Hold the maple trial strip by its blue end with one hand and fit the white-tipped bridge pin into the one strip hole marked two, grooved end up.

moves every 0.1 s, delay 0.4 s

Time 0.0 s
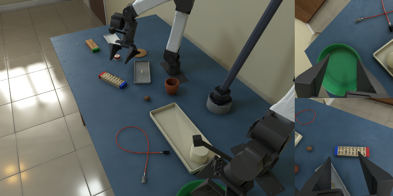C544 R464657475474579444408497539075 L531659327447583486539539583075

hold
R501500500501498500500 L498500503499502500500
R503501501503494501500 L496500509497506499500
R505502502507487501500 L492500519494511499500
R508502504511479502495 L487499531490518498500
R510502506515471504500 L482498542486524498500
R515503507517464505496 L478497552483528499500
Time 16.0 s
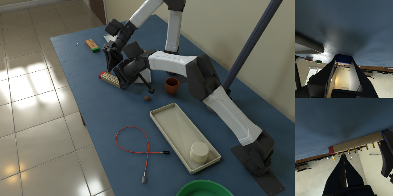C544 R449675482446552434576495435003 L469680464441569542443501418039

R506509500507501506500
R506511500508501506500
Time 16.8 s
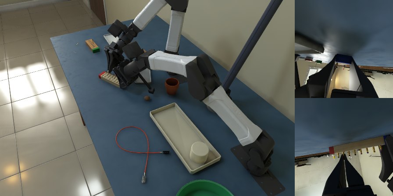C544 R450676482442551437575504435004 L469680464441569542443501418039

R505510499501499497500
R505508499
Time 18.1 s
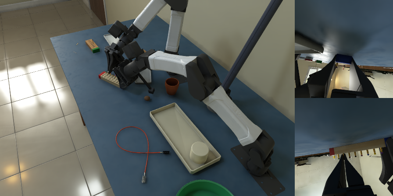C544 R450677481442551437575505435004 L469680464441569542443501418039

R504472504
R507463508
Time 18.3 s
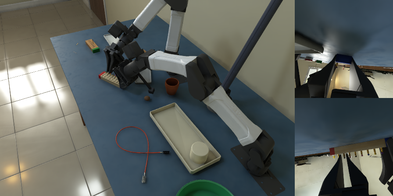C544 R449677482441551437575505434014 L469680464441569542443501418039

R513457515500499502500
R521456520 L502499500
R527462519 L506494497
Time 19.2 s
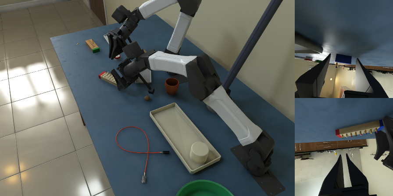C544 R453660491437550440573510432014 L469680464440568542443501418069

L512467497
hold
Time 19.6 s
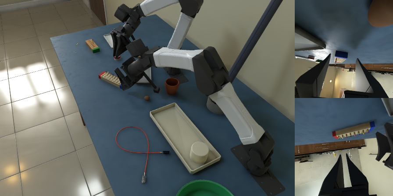C544 R458660491441552438574506433014 L474675459442571540443500418069

hold
hold
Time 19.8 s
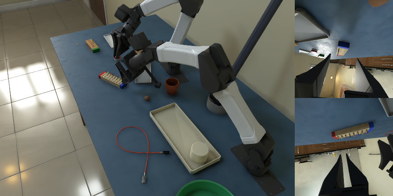C544 R458660491441552438575505434014 L476665459440567543442501418069

hold
hold
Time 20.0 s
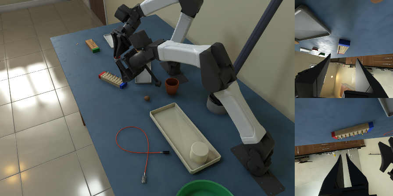C544 R459660491441552438575505434014 L476665458440567543442501418069

hold
hold
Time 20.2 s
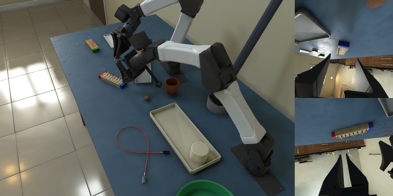C544 R459660491441552438575505434014 L476665458441568543442501418069

hold
hold
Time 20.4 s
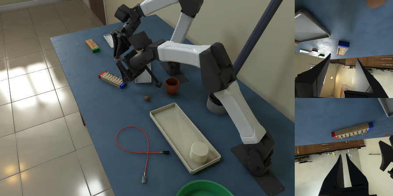C544 R459660491441552438575505434014 L476665458441568543442501418069

hold
hold
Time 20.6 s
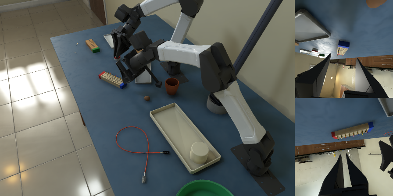C544 R459660491441552438575505434014 L476665458441568543442501418069

hold
hold
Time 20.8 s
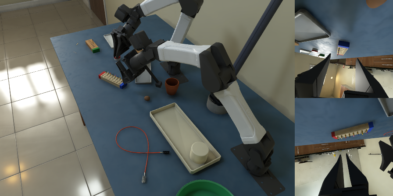C544 R459660491441552438575505434014 L476665458441568543442501418069

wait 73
R498492499
hold
hold
hold
hold
hold
hold
hold
hold
hold
hold
hold
hold
hold
hold
hold
hold
hold
hold
hold
hold
hold
hold
hold
hold
hold
hold
hold
hold
hold
hold
hold
hold
hold
hold
hold
hold
hold
hold
hold
hold
hold
hold
hold
hold
hold
hold
hold
hold
hold
hold
hold
hold
hold
hold
hold
hold
hold
hold
hold
hold
hold
hold
hold
done
